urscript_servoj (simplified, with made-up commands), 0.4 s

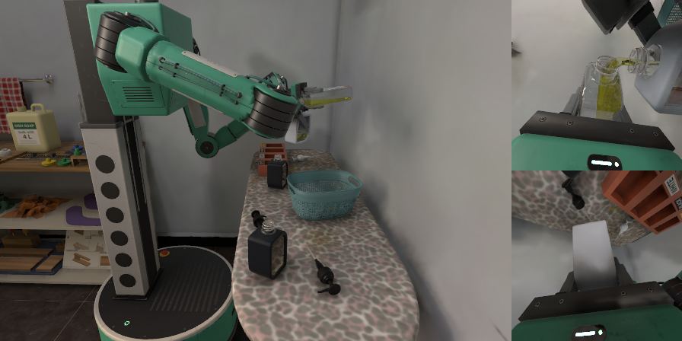R joints 67 18 -86 112 33 -66 54, 537 118 937, 50 50 -71, -70 71 0, 56. L joints 10 -1 6 117 66 -58 34, 615 139 1028, 70 -71 5, 12 4 -99, 50. Torso joints 649. Base. Camera 429 -1018 1170, -5 94 -35, 100 4 -1
right: servoj([1.1769, 0.3167, -1.5063, 1.9616, 0.5836, -1.1466, 0.9485])
right: rq_move(125)
left: servoj([0.1662, -0.0095, 0.1058, 2.0340, 1.1584, -1.0131, 0.6005])
left: rq_move(138)
set_torso([0.649])
set_base([0.000, 0.000, 0.0000])

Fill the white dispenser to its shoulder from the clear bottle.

right: servoj([1.1770, 0.3171, -1.5060, 1.9630, 0.5829, -1.1472, 0.9490])
right: rq_move(137)
left: servoj([0.1657, -0.0076, 0.1045, 2.0346, 1.1665, -1.0069, 0.5824])
left: rq_move(147)
set_base([0.000, 0.000, 0.0001])
